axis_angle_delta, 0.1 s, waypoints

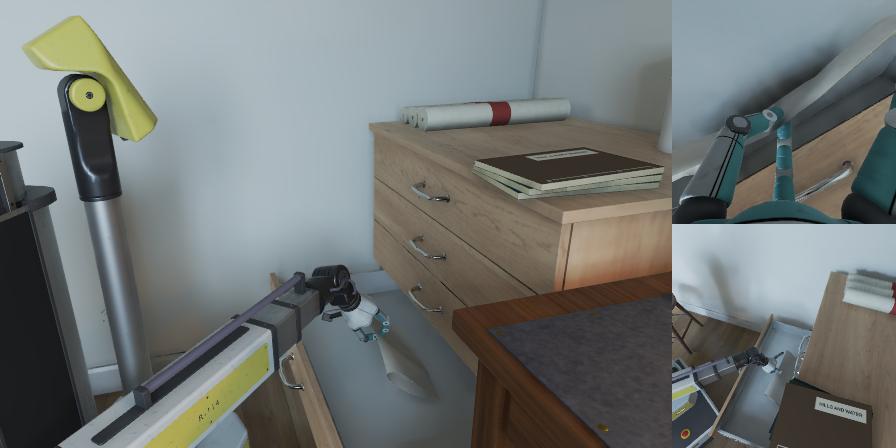R 316 663 367, 40 44 -80, 35 74 58, 71, tips 0 -9 147, 98 57 126, -8 5 147. Camera 462 -471 1100, -20 91 -35, 98 21 -2

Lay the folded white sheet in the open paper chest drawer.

position: 0.0 0.0 -3.0; gripper: 6.8; thumb: 0.0 0.1 0.0; index: 0.0 0.0 0.0; middle: 0.3 -0.2 -0.1
